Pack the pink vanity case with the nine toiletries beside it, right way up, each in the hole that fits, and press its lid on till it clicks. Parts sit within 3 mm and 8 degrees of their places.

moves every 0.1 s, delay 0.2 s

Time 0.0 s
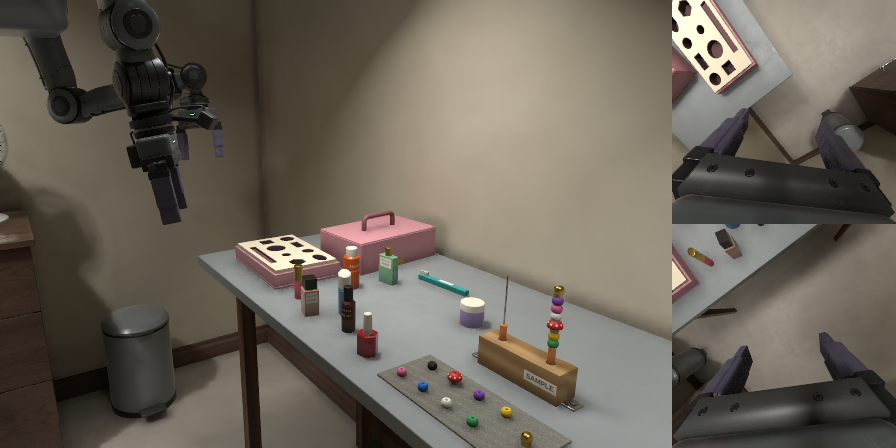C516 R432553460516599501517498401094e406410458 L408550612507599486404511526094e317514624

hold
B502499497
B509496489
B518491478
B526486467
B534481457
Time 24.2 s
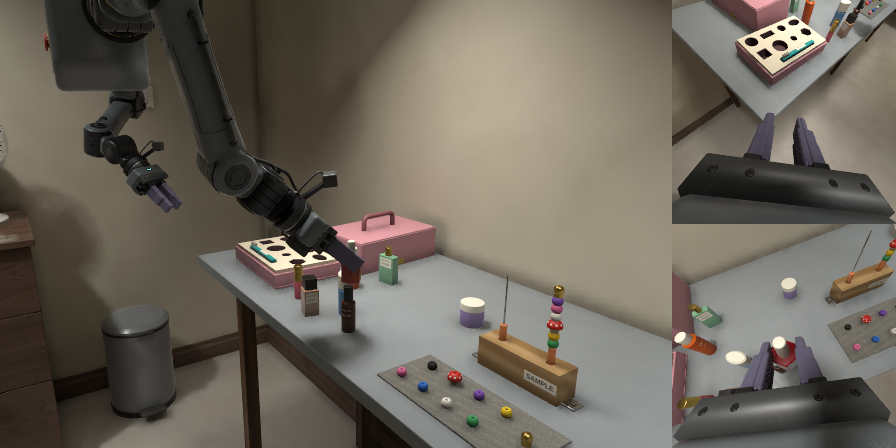C516 R504577476570566527536499407032e444464424 L393579589569568473463500407029e335513679

R479499552500485500500
R479500552500485500500
R478501552500485500500
R478502552500484500500
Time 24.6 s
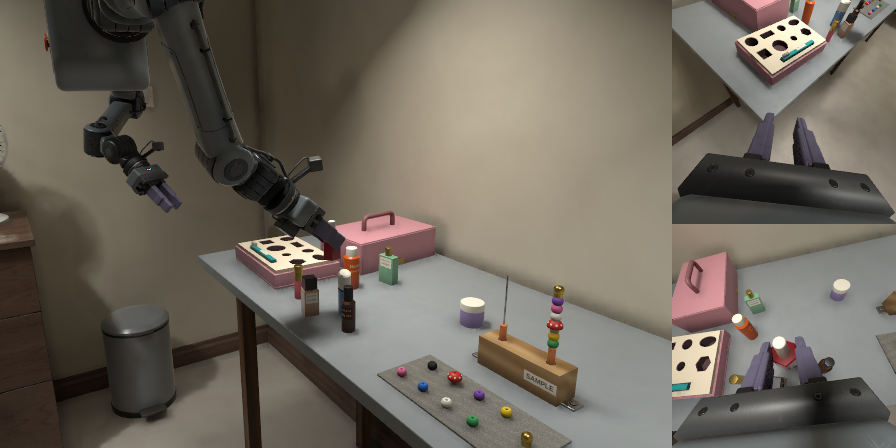C516 R496575499562566542557500418032e444470425 L393579589569568473464500407029e335513679

R478503552500484501500
R478505551500485501500
R478507551501485500500
R479513548500487500500
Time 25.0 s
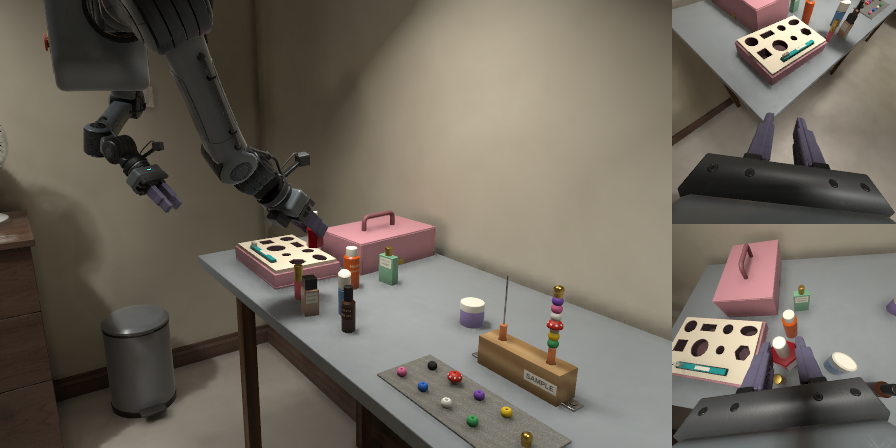C516 R486577523550567556575500433032e445482427 L393579589569568473464500407029e335513679

R481518542500489500500e504537517
R486522531500493500500
R492524519
R496521508
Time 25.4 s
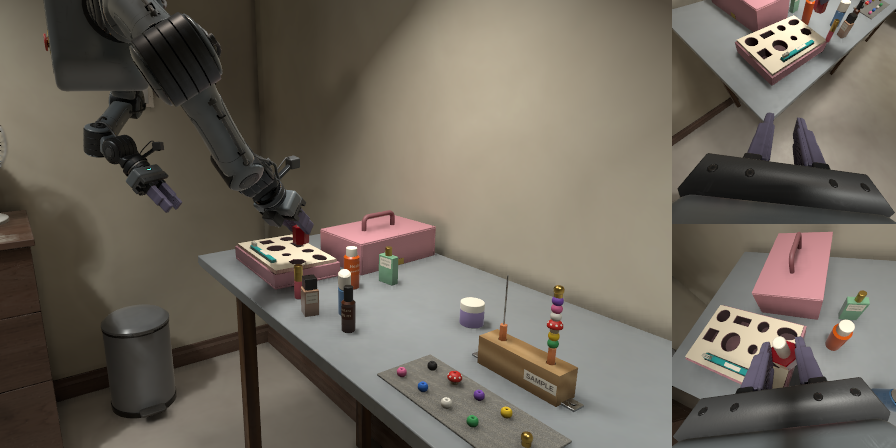C516 R478583543539566564586500448032e446498434 L392579589569568473464500407029e335513679

R498514502
R500507499
hold
hold
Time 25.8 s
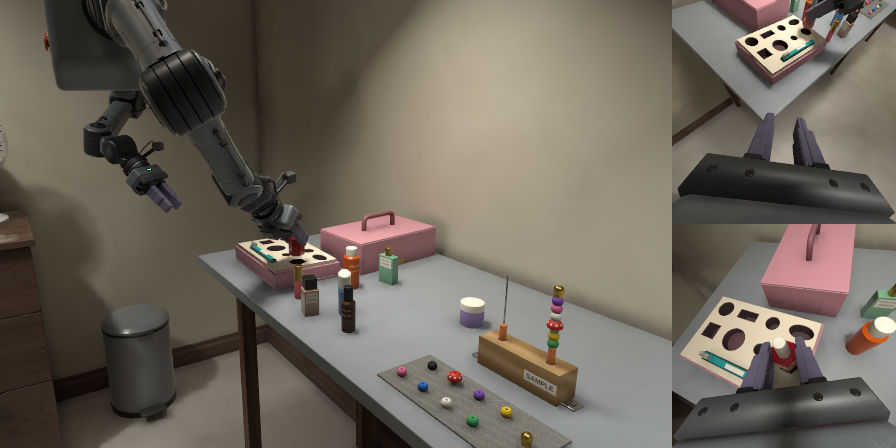C516 R476591546538566564586500449032e445504436 L392579589569568473464500407029e335513679

hold
hold
hold
R501499500
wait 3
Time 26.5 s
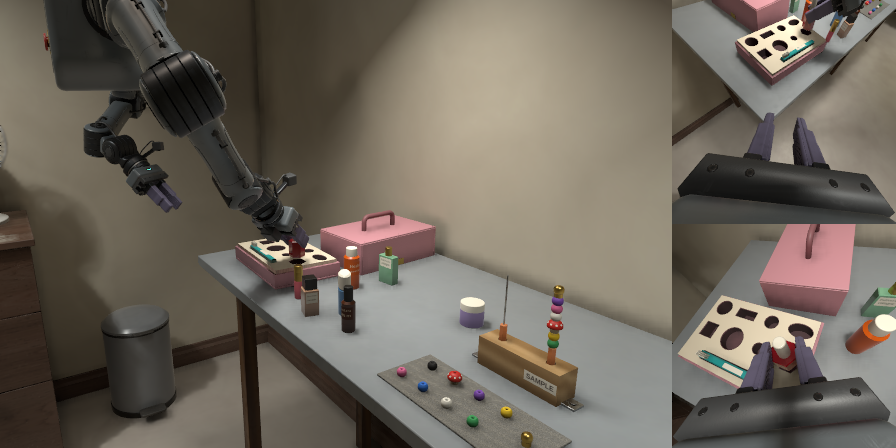C516 R477591546538566564586500449032e445504436 L393579589569568473464500407029e335513679

R501503500
R501506499
R500507499
R500507500
R500507500
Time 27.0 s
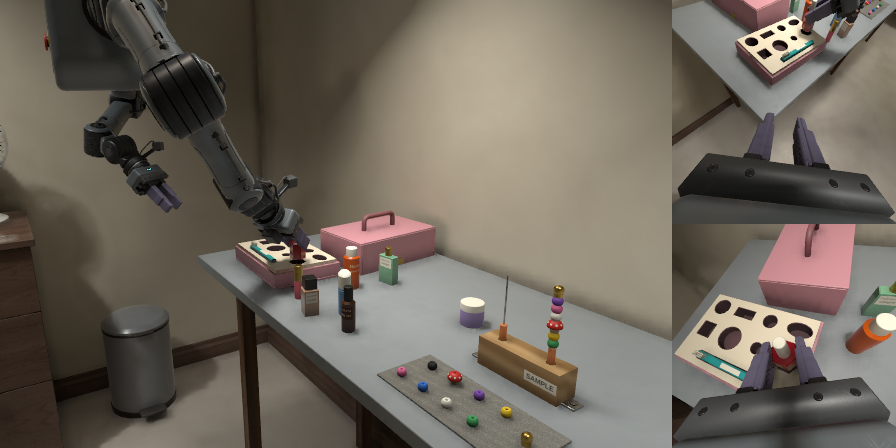C516 R477593546538566564586500449032e445505437 L393579589569568473464500407029e335513679

R500508500
R500510500
R500512500
R500509500
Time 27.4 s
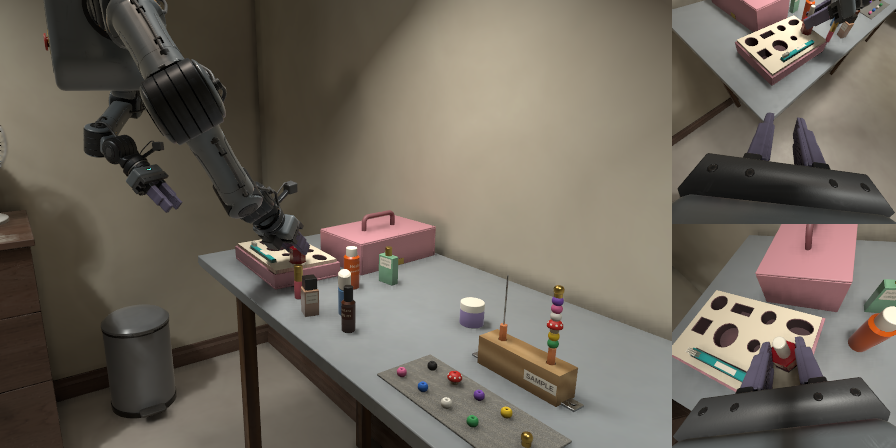C516 R477597546538566564586500449032e444508438 L393579589569568473464500407029e335513679

R500505500
R500502500
hold
hold
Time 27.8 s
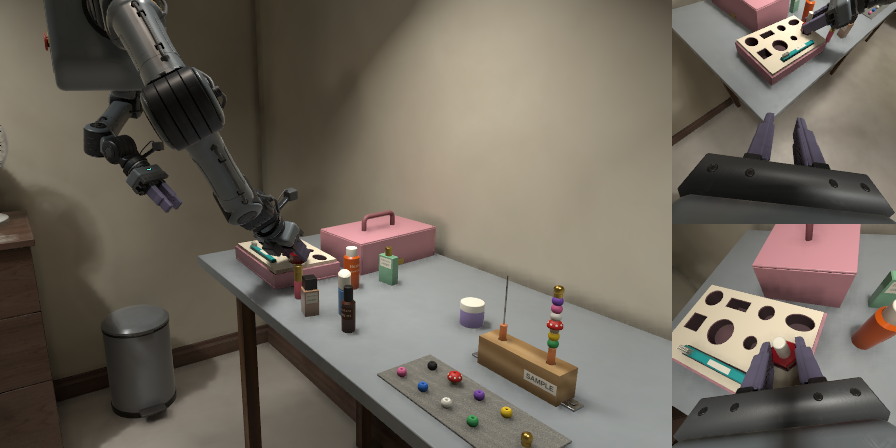C516 R477599546538566564586500449032e444509439 L393579589569568473464500407029e335513679

R500501499500500501517
hold
hold
hold
hold
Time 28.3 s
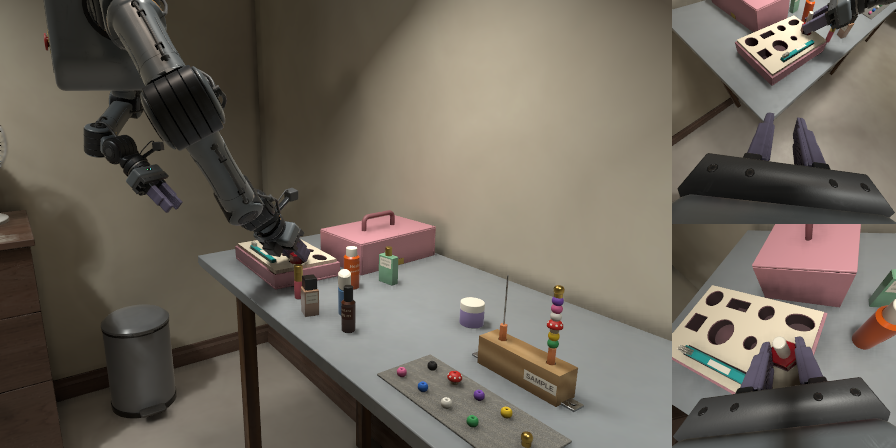C516 R477599546538566565586501449032e444509439 L393579589569568473464500407029e335513679

hold
R499494498
R497484493
R498477481500501500500
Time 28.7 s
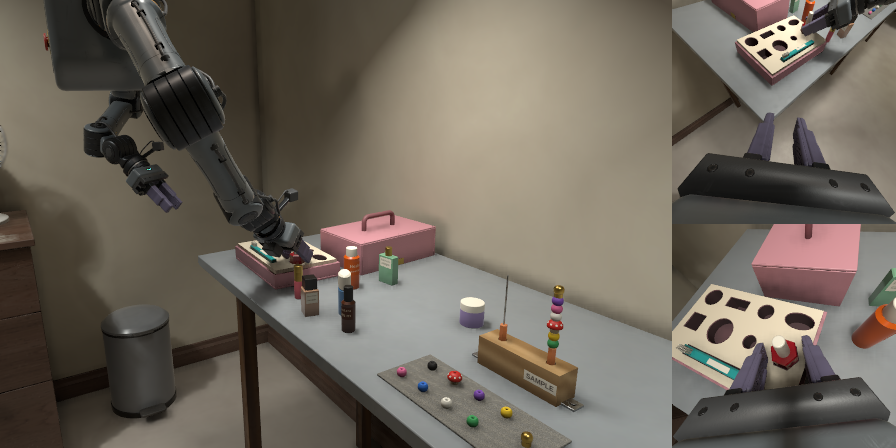C516 R477599545538566564586500449049e444508438 L393579589569568473464500407029e335513679

R501475468500504499500
R506478457500509499500
R511483450500514500500
R515488447500517500500
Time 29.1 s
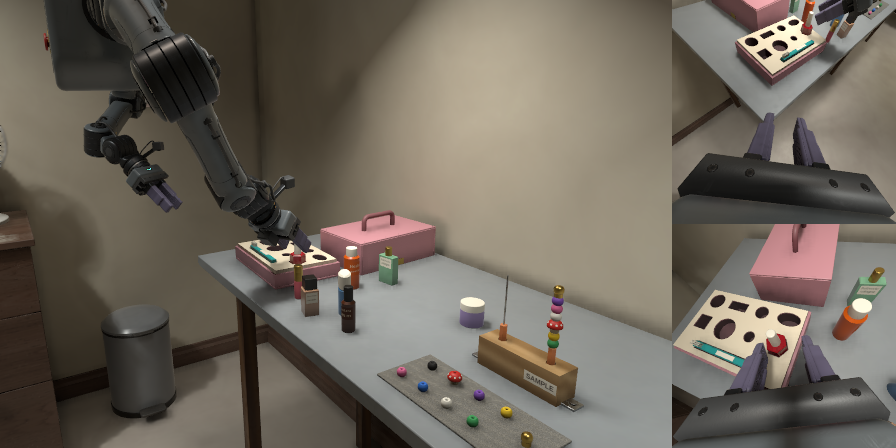C516 R477589532543566561582500443049e443495430 L393579589569568473463500407029e335513679

R517493446501519500500
R518496446501519500500
R518498446500519500500
R519499445499519499500
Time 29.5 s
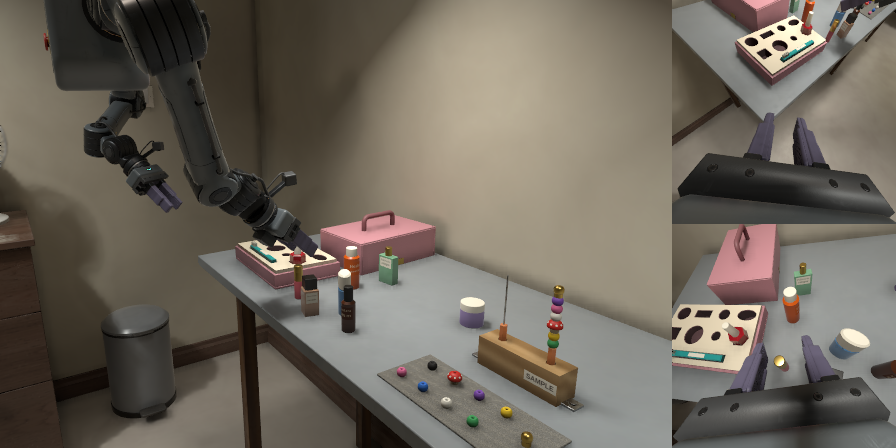C516 R484585509557566548564501423049e442481425 L392579589569568473463500407029e335513679

R519500445500519499500
R517501448500517500500
R515501455500514500500
R512500465500510500500
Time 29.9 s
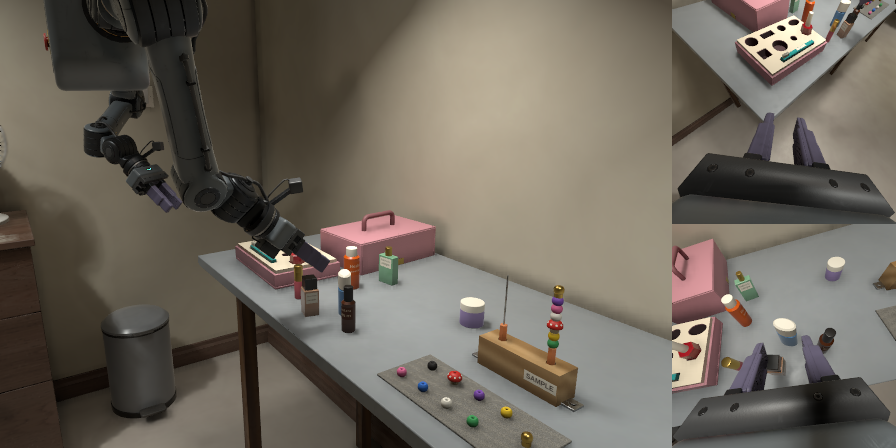C516 R491585485568566531541500409049e442474424 L392579589569568473463500407029e335513679

R508500477
R504500487499502500500
hold
R501500500500500500500
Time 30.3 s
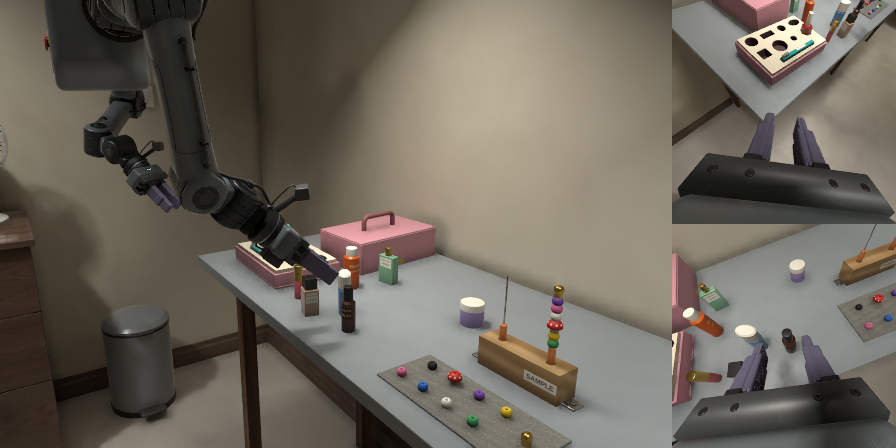C516 R495585473571566524532500405049e443471424 L393579589569568473463500407029e335513679

hold
R500500500
R502504501
R507512503
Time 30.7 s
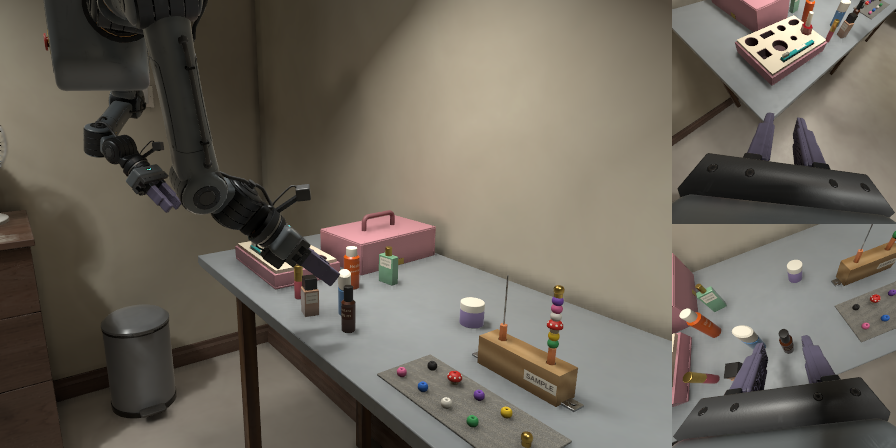C516 R495585473571566524532500405049e443471424 L393579589569568473464500407029e335513679

R512521505
R516528506
R516529506
R515525506
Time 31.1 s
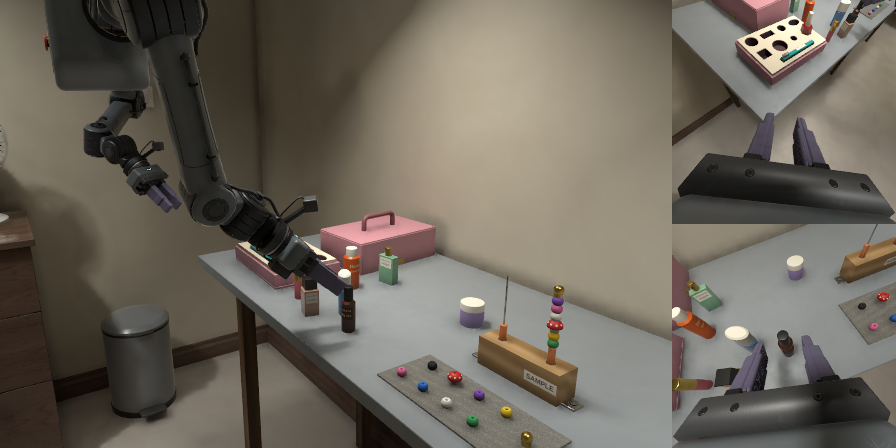C516 R500593475571566524532500405049e442480425 L393579589569568473464500407029e335513679

R511519504
R507513502
R504508501500500500460
R502504501500500500460
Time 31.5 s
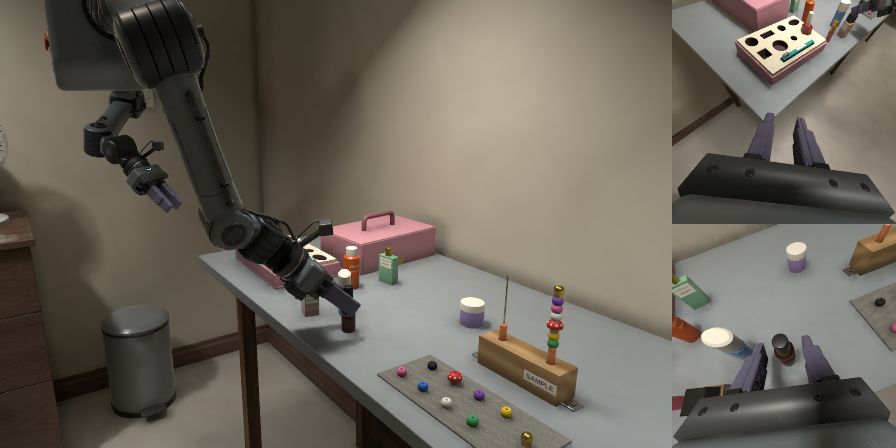C516 R505602477571566524532500405049e441489427 L393579589569568473464500407029e335513679

R501501500500500500460
hold
R500500500500500500462
hold
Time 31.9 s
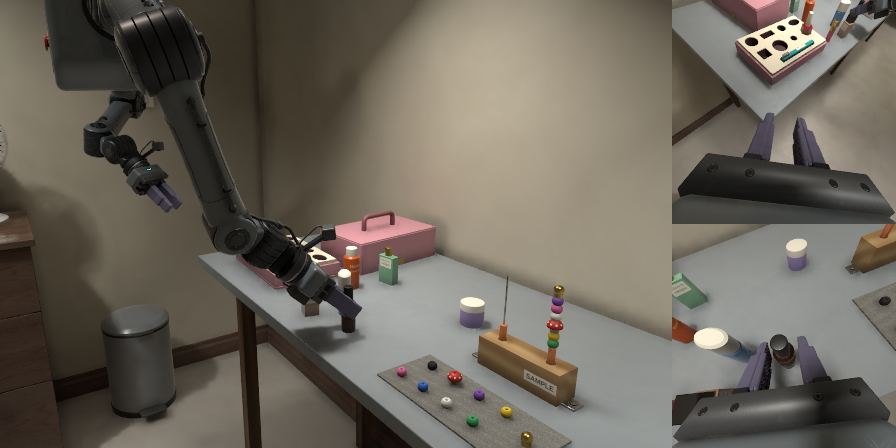C516 R506603477571566524532500405031e441490428 L393579589569568473464500407029e335513679

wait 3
R500500500
R500498500
R500490500
R500478501
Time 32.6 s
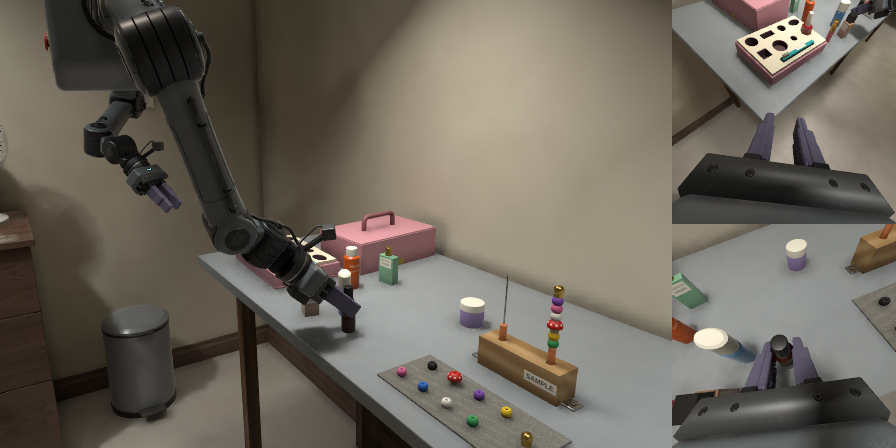C516 R506603477571566524532500405025e441490427 L393579589569568473464500407029e335513679

R500465503
R499457507
R496455515
R493457524
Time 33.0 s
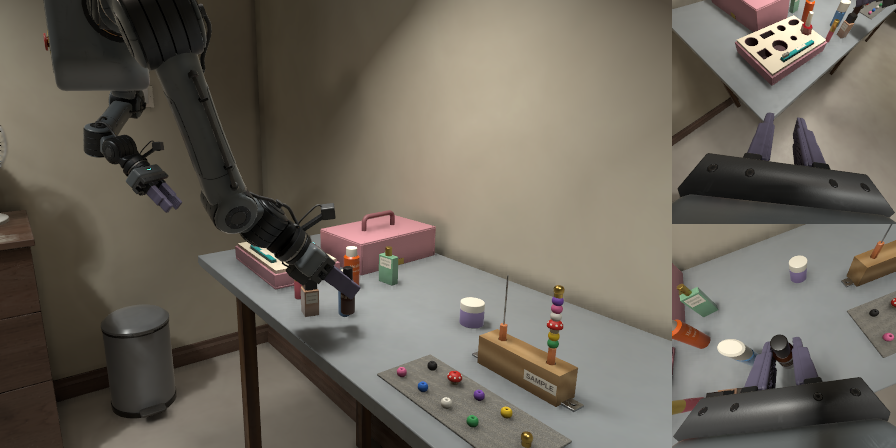C516 R505589478571566524532500405025e443478425 L393579589569568473463500407029e335513679

R491465534500499500500
R490475542500498500500
R488486548500498500500
R487494550500498499500
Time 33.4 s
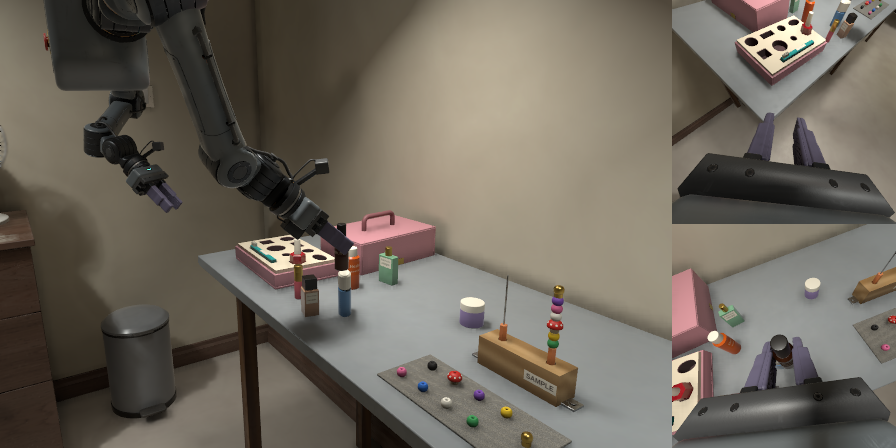C516 R502574492571566525533500406025e444469425 L393579589569568473463500407029e335513679

R486500551500498499500
R486504551501498500500e500548512
R486508551501498500500
R487509551500498500500
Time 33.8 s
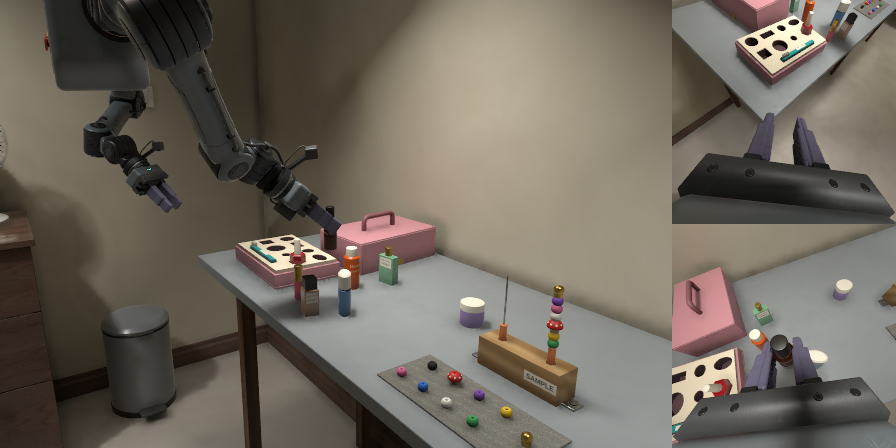C516 R496573515570566527535500406025e444487428 L392579589569568473464500407029e335513679

R486510551500498500500
R486510551500498500500
R486511550500498500500
R486511550500498500500
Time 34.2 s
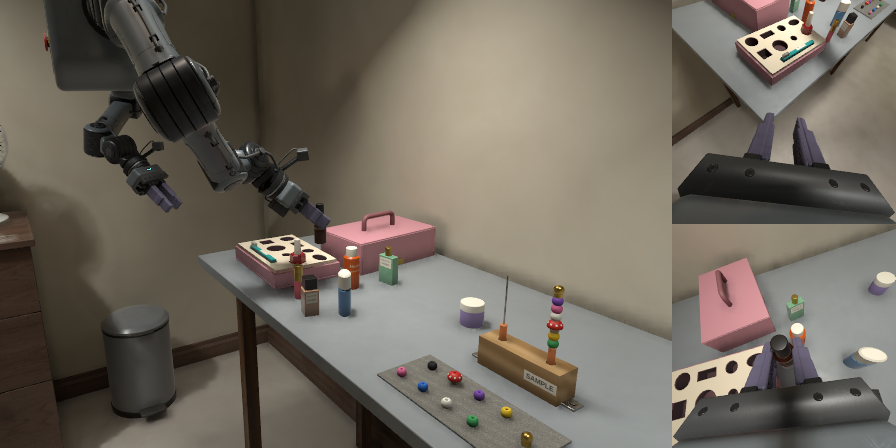C516 R491577537569566529538500408025e442512440 L393579589569568473464500407029e335513679

R487512548500498500500
R488512545
R490512536500499500500
R492512526
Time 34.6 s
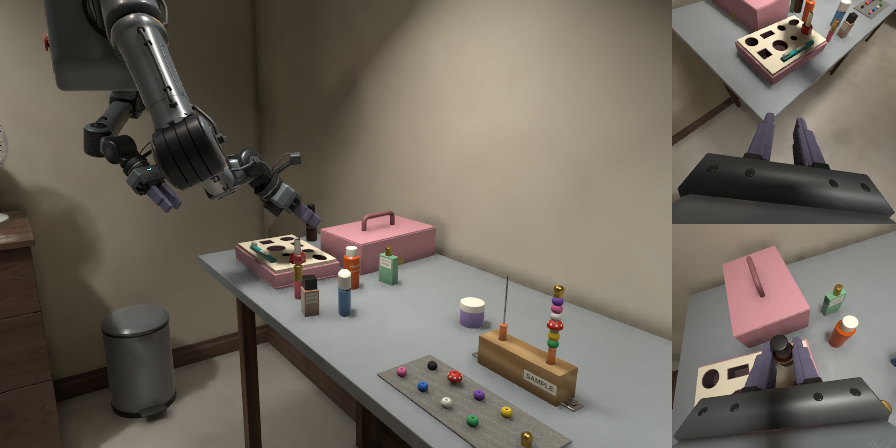C516 R485582559568566531541500409025e440530459 L393579589569568473464500407029e335513679

R496512514
R499511505
R500506500
hold
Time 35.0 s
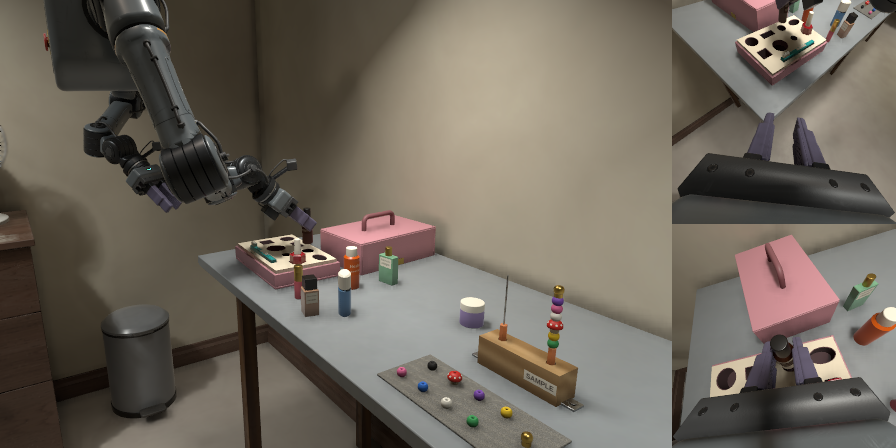C516 R483588566568566531541500409025e439535467 L392579589569568473464500407029e335513679

hold
R500500500
R500501500
R500503500
R500505499
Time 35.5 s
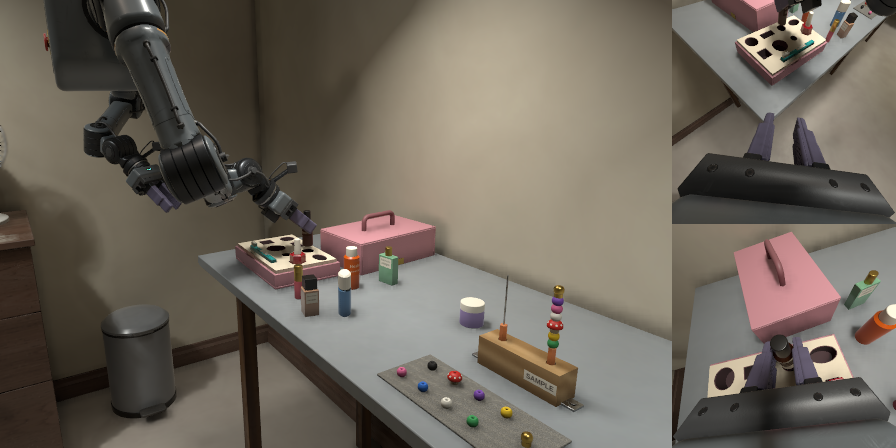C516 R483588566568566531541500409025e439535467 L393579589569568473464500407029e335513679

R500507499
R500507499
R500507500
R500508501
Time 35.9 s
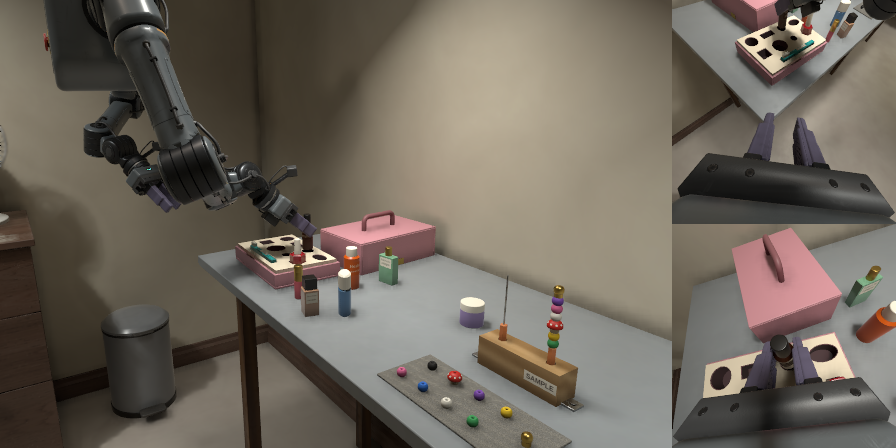C516 R483591566568566531541500409025e438535467 L393579589569568473464500407029e335513679

R500509501
R500511500
R500512500
R500512500
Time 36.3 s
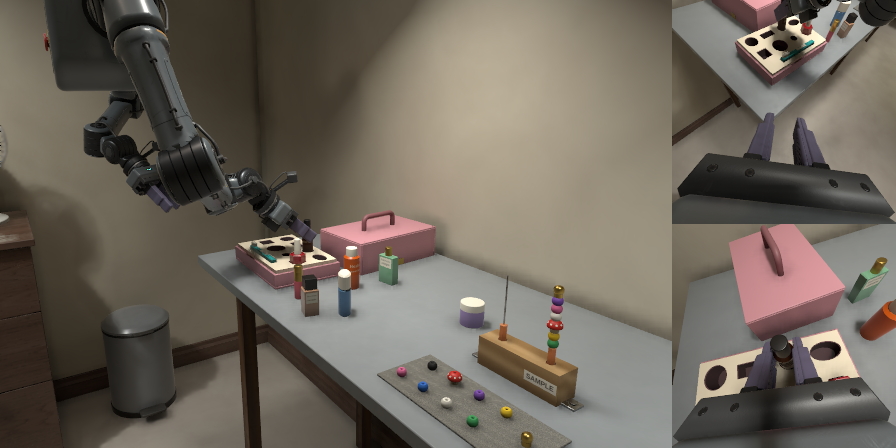C516 R483595566568566531541500409025e437536467 L393579589569568473464500407029e335513679

R500509500
R500505499
hold
hold
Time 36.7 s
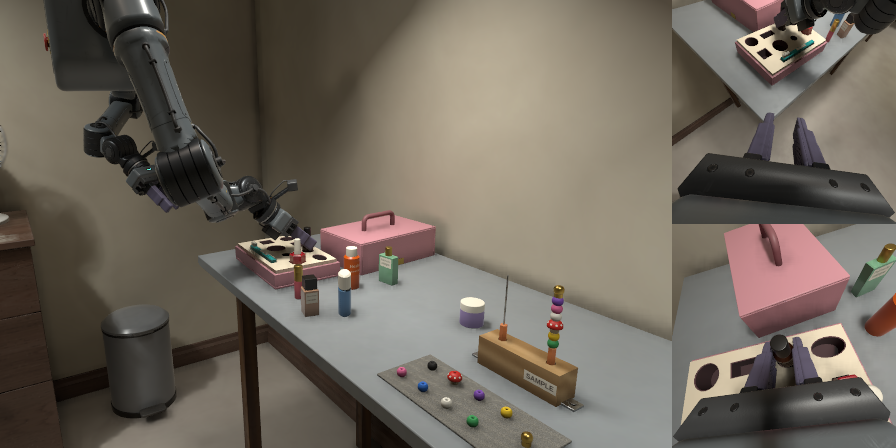C516 R483599566568566531541500409025e436537468 L393579589569568473464500407029e335513679

hold
hold
hold
R500501500
hold
hold
R500501500500500500517
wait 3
